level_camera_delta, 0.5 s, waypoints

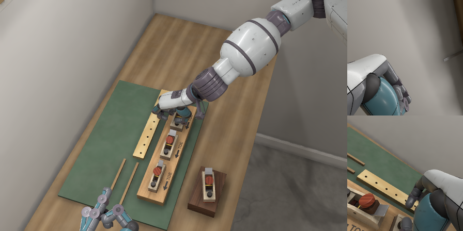R 1 1057 735, -1 100 0, -95 -1 32, 11, tips 23 37 131, 26 81 135, 9 54 93. L -129 698 295, 5 -17 98, 100 1 -4, 0, tips 29 -54 100, 26 -60 154, 8 -54 93. Base. Camera 1130, 1 81 58, 100 -1 0

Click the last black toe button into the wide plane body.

R507469498500500500502t502498504i500500500m500500500 L499500501t500500500i500500500m500500500 B500500500
